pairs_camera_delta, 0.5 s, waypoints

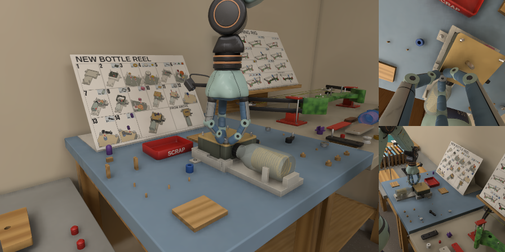R 81 25 544, 1 96 26, 85 -15 51, 10, tips 0 -12 145, 13 4 146, -13 7 147. Base. Camera 243, -1 -97 -26

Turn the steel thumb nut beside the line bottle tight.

position x=+1 y=+0 z=+0 rotation rx=+0.1 ry=+6.6 rz=+1.8 grip=-10 thumb thumb_x=+1 thumb_y=+14 thumb_z=-8 index index_x=-28 index_y=+1 index_z=-15 middle middle_x=+19 middle_y=-16 middle_z=-14 | base forward=+0 left=+0 turn_left=+0.0
